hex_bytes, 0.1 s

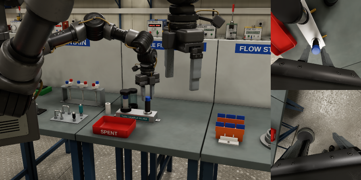R 107 192 677, 0 100 0, 36 0 -93, 110. L 52 473 1337, 1 100 1, 86 -1 51, 36. Base. Camera 591, 0 31 95, 100 2 0

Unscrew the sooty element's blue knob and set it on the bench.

8008008008008008000008008008007FE7FAAC8AB2800800800
